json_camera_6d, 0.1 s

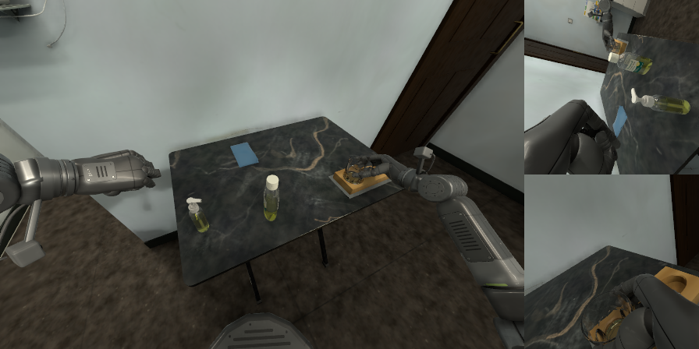R 339 -26 619, -75 9 66, 46 -63 62, 71, tips 14 6 125, 21 97 127, 3 87 126, -13 89 121, -28 90 109. L -267 23 416, -7 15 99, -95 30 -12, 0, tips 21 -44 80, 17 -48 125, 6 -44 74, -10 -40 66, -22 -39 60. Base. Head -3 37. Camera 511, 1 -69 -72
{"right": {"position": [0.339, -0.026, 0.619], "rotation": [-0.473, -0.768, -0.432, 0.464, -0.634, 0.618], "gripper": 0.071, "thumb": [0.014, 0.006, 0.125], "index": [0.021, 0.097, 0.127], "middle": [0.003, 0.087, 0.126], "ring": [-0.013, 0.089, 0.121], "little": [-0.028, 0.090, 0.109]}, "left": {"position": [-0.267, 0.023, 0.416], "rotation": [0.314, 0.941, -0.123, -0.947, 0.300, -0.116], "gripper": 0.000, "thumb": [0.021, -0.044, 0.080], "index": [0.017, -0.048, 0.125], "middle": [0.006, -0.044, 0.074], "ring": [-0.010, -0.040, 0.066], "little": [-0.022, -0.039, 0.060]}, "base": [0.000, 0.000, 0.000], "head": [-0.047, 0.637]}

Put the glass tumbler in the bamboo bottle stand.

{"right": {"position": [0.340, -0.021, 0.622], "rotation": [-0.474, -0.767, -0.432, 0.464, -0.634, 0.618], "gripper": 0.056, "thumb": [0.016, 0.025, 0.124], "index": [0.021, 0.093, 0.128], "middle": [0.004, 0.078, 0.125], "ring": [-0.013, 0.089, 0.121], "little": [-0.028, 0.090, 0.109]}, "left": {"position": [-0.267, 0.023, 0.416], "rotation": [0.314, 0.941, -0.123, -0.947, 0.301, -0.116], "gripper": 0.000, "thumb": [0.022, -0.044, 0.081], "index": [0.017, -0.048, 0.125], "middle": [0.006, -0.043, 0.075], "ring": [-0.010, -0.040, 0.066], "little": [-0.022, -0.039, 0.060]}, "base": [0.000, 0.000, 0.000], "head": [-0.048, 0.637]}
